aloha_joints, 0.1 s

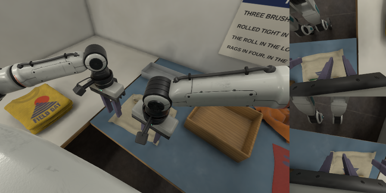R joints 99 -5 -109 97 92 -66 -71, 346 105 59, 7 7 -100, 14 99 8, 38. L joints 50 65 -55 120 77 -94 -136, 381 290 62, 0 -4 -100, 10 99 -4, 38. Torso joints 375. Base. Head 25 48. Camera 141 33 522, 61 28 -74, 42 -91 0
[0.877, 1.127, -0.961, 2.086, 1.341, -1.646, -2.378, 0.30, 1.720, -0.091, -1.901, 1.685, 1.605, -1.158, -1.239, 0.30, 0.375, 0.000, 0.000, 0.000, 0.438, 0.838]

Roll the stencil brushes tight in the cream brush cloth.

[0.840, 1.170, -0.966, 2.132, 1.331, -1.615, -2.361, 0.30, 1.693, -0.090, -1.894, 1.633, 1.669, -1.198, -1.346, 0.30, 0.375, 0.000, 0.000, 0.000, 0.441, 0.837]
